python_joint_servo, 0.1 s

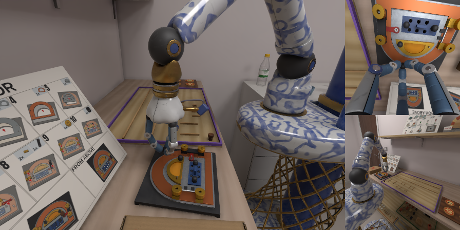R joints -36 38 -5 91 3 50 -30, 493 276 68, 2 -1 -100, 49 87 0, 9, tips 0 -12 146, 11 6 146, -11 6 146. Torso joints 551. Base. Camera 451 669 348, 5 -90 -42, -100 -6 1
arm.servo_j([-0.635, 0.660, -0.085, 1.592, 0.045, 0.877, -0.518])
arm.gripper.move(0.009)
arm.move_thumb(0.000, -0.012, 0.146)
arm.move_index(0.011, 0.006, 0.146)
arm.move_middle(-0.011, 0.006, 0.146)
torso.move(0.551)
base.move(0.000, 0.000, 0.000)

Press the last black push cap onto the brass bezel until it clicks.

arm.servo_j([-0.727, 0.682, -0.072, 1.562, 0.041, 0.887, -0.414])
arm.gripper.move(0.000)
arm.move_thumb(0.000, -0.007, 0.144)
arm.move_index(0.005, 0.003, 0.143)
arm.move_middle(-0.004, 0.003, 0.143)
